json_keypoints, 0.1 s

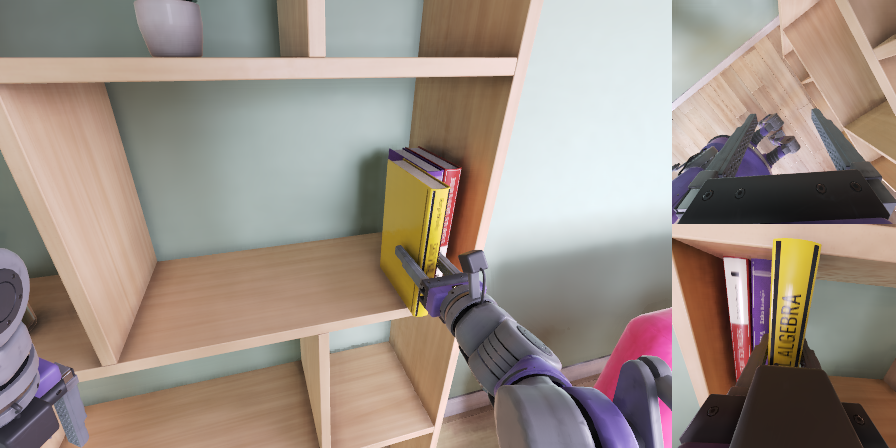R 529 -280 1020, 100 0 1, 0 100 0, 39. L 331 214 958, 11 18 -98, 87 -50 0, 80. Head -15 27. Camera 96 -24 1321, 86 -23 -46, -26 -97 0
{"right": {"points": [408.7, -279.8, 1018.8, 528.6, -309.7, 1020.5, 528.8, -250.7, 1020.4]}, "left": {"points": [318.1, 192.6, 1075.9, 374.3, 189.0, 958.7, 287.6, 238.8, 958.3]}, "head": [-0.262, 0.473]}

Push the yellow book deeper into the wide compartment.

{"right": {"points": [408.8, -280.1, 1018.2, 528.7, -314.0, 1020.3, 528.9, -247.1, 1020.2]}, "left": {"points": [318.3, 192.6, 1075.9, 374.4, 189.0, 958.7, 287.7, 238.7, 958.3]}}
